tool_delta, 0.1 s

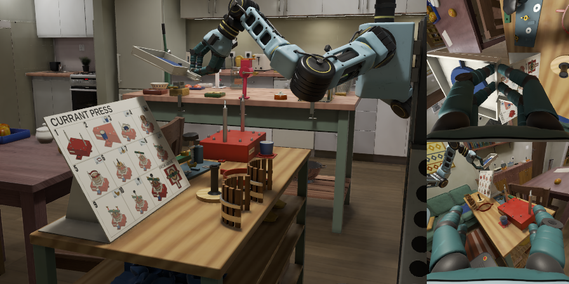R 407 123 1855, -77 19 -60, -57 22 79, 112, tips 19 -66 131, 19 66 131, -19 66 131, -19 -66 131. L -45 83 1371, -59 78 20, 64 60 -47, 0, tips 18 6 129, 19 -7 131, -19 -7 131, -19 6 130. Base. Camera 424, 0 21 98, 100 0 0

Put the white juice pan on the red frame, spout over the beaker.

R500500500500500500500r500500500 L559475496504503494501t500475484i500541462m500541465r500462469 B500500500
